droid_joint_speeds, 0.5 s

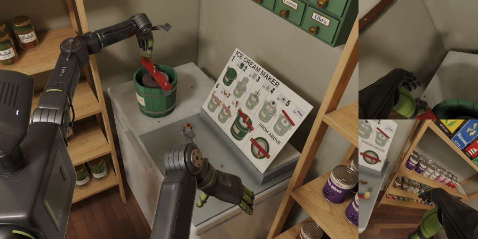R joints 100 25 -76 98 -114 95 -111, 523 -52 1146, 0 0 -100, 100 0 0, 96, tips 15 -12 123, 21 106 124, 4 106 125, -13 107 122, -28 104 102. L joints -10 100 8 58 67 -74 62, 330 805 1073, 0 0 -100, -2 -100 0, 41, tips 17 -22 124, 21 -78 125, 4 -78 125, -13 -78 122, -27 -80 109. Torso joints 440. Base. Camera 384 -481 1852, 5 72 -69, 100 -7 0

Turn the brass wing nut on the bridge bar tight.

[0.00, 0.00, 0.00, 0.00, 0.00, 0.00, 0.00, 0.00, 0.000, 0.000, 0.000, 0.000, 0.000, 0.000, 0.000, 0.000, 0.000, 0.000, 0.000, 0.000, 0.000, 0.000, 0.000, 0.50, -0.61, 0.57, 0.27, -0.97, -0.54, -0.39, 0.49, -0.003, 0.009, 0.000, 0.000, 0.000, 0.000, 0.000, 0.000, 0.000, 0.000, 0.000, 0.000, 0.000, 0.000, 0.000, 0.000, 0.000, 0.000, 0.000]
